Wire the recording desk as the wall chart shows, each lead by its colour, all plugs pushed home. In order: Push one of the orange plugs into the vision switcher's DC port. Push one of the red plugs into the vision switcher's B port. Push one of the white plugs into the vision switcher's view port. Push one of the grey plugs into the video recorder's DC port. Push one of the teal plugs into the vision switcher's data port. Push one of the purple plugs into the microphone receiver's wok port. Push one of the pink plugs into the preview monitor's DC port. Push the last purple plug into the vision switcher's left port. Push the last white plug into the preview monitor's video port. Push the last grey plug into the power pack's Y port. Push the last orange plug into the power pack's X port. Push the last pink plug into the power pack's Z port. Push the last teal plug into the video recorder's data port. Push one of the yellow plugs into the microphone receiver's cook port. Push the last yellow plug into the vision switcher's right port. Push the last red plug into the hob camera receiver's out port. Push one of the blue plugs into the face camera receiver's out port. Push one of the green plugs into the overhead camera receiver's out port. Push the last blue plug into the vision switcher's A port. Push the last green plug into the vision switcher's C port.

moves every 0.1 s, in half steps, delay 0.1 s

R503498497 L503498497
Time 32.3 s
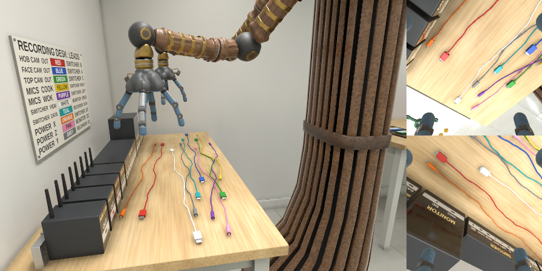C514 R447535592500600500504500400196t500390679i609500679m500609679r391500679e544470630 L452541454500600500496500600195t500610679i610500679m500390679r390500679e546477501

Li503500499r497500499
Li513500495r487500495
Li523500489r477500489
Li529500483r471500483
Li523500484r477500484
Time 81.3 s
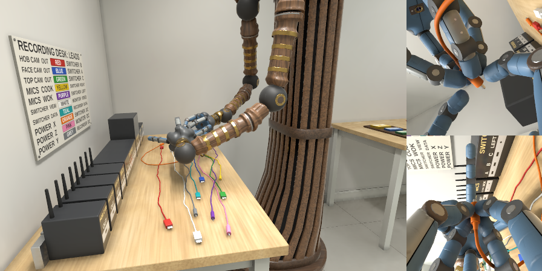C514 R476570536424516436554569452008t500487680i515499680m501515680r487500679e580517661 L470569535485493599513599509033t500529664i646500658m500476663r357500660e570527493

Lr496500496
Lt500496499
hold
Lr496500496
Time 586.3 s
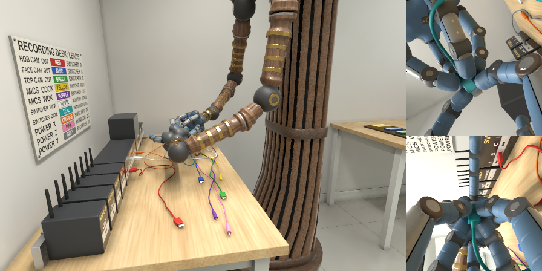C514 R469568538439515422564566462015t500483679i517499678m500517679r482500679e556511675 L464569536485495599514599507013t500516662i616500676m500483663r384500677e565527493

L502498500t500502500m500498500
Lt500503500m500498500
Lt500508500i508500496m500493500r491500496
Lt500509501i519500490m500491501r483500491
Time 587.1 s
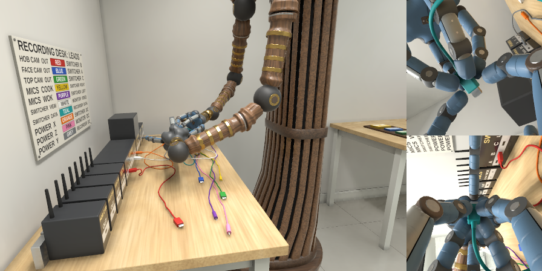C514 R469568538439515422564566462015t500483679i517499678m500517679r482500679e556511675 L464569536485495599514599507034t500527663i639500663m500473663r364500665e565527493

L503500494t500499500i504500496r493500495
L507500479t500501500i503500498m500501500
R497496495500502502500 L510502459498500500500r499500499
R478488483497508508500 L515506442494498499500
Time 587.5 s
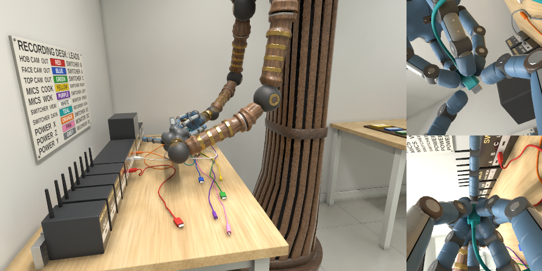C514 R469568538439515422564567462015t500483679i517499678m500517679r482500679e555511675 L464569533485495599514599507033t500526663i645500658m500474663r356500659e564527493

R458478469496514516500 L519510430488496496500r498500498
R443474461495520519500 L526514423477492493500
R437474458495526519500 L530516424469488491500r497500497
R441478463499532518500 L533514428467486491500
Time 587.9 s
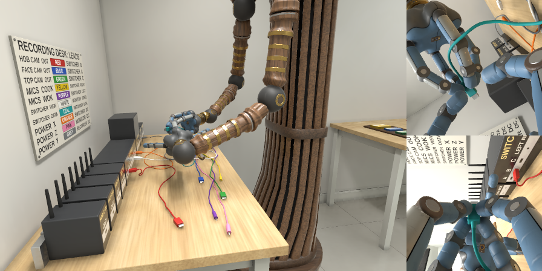C514 R458563531429504430551572453015t500483679i517499678m500517679r482500679e557516665 L468573517480509598518598495033t500526663i646500658m500474663r356500660e568528491

R448486468504534517500 L533512430467486489500
R457496475506534511500 L528508431468484487500
R466508483511534508500 L524504435470484487500
R477516493518532505500 L521502438470484487500
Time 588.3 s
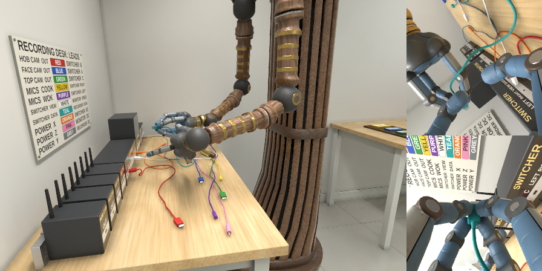C514 R447561525414498449531578445015t500483679i517499678m500517679r482500679e563524643 L475576501471535589529592473033t500526663i646500658m500474663r356500660e582528489

R486524498524528502500 L519500440470482487500
R491528503529524498500 L516498444470482485500
R495530507531520497500 L510498447472482486500e530496490
R498530512533514495500 L506498448472482486500
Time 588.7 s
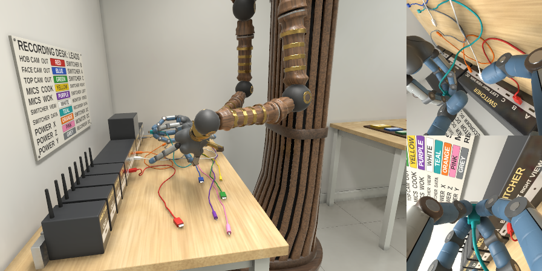C514 R443567525406504466520588456015t500483679i517499678m500517679r482500679e564527631 L478577487465557574543580458033t500526663i646500658m500474663r356500660e591527488

R500530514535508495500 L505498450472480486500
R498526516537504495500 L503498452472478486500
R497524518537500495500 L501498456472476488500
R495522519535498497500 L500498460472476488500
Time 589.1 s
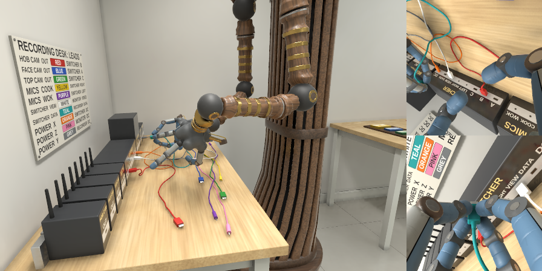C514 R442574529405516474521596483015t500483679i517499678m500517679r482500679e565527628 L478578474462577552560563451033t500526663i646500658m500474663r356500660e597526486

R495520519535498497500 L500500462473476488500
R493520521535496497500 L497500465473476490500
R491518521535494499500 L499502467473474492500
R491518523536494499500 L498500473473474494500
